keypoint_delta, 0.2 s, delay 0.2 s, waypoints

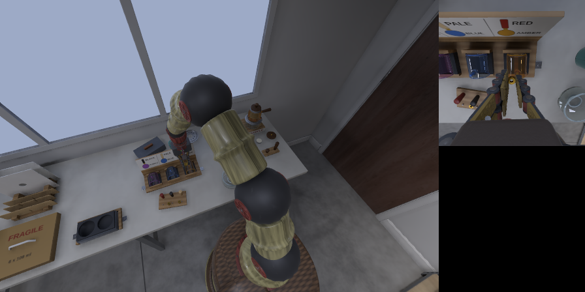R -184 839 511, 0 100 -1, 92 0 39, 14. Base. Camera 1807, 0 80 60, 100 0 0

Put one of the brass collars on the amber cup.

R508498513505501505497501500 B501499500
